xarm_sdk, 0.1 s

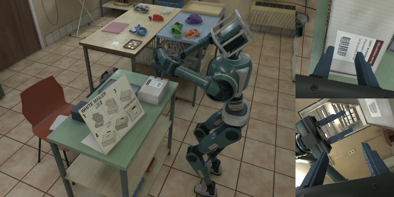R 445 -97 1028, 13 99 -4, -21 -1 -98, 60. L 489 24 1010, 1 1 -100, 100 0 1, 38. Base. Camera 7 1446 1964, 29 -74 -61, -93 -37 0
right.set_servo_cartesian([445.0, -96.8, 1028.3, -92.3, 12.0, -8.2])
right.set_gripper_position(465)
left.set_servo_cartesian([489.0, 24.1, 1010.1, 179.3, -0.5, 90.1])
left.set_gripper_position(294)
base.move(0.0, 0.0, 0.0)

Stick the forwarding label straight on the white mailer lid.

right.set_servo_cartesian([444.9, -96.6, 1028.3, -92.3, 12.0, -8.2])
left.set_servo_cartesian([494.6, 56.9, 1038.5, 179.7, -0.4, 90.2])
left.set_gripper_position(568)
base.move(0.0, 0.1, 0.0)
